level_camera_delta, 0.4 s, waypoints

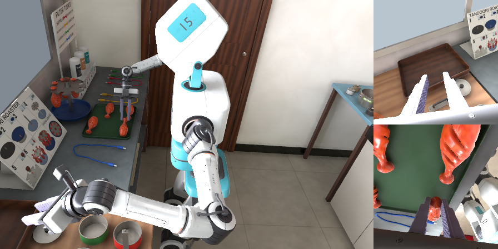R -254 923 1313, 4 82 -57, 100 0 6, 25. L -339 666 477, -76 60 23, 29 0 96, 35. Base. Camera 1793, 6 58 81, 100 -10 0

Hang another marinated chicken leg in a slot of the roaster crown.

R501462486549500503498 L500500500 B500500500
